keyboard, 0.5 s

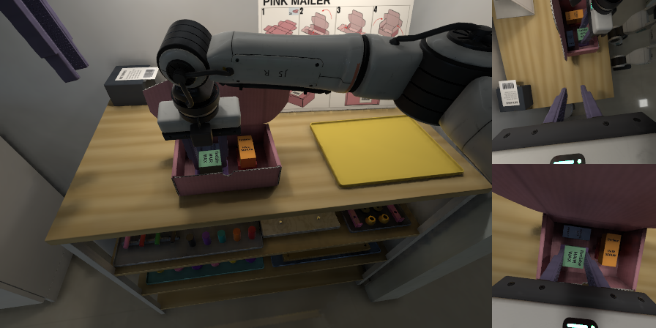R -78 377 346, -2 98 21, 99 0 12, 47. L -295 185 388, 18 98 2, 12 0 -99, 34. Head -8 48. Camera 419, 0 74 67, 100 0 0

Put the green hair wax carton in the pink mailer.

R> f5 z15 L> x5
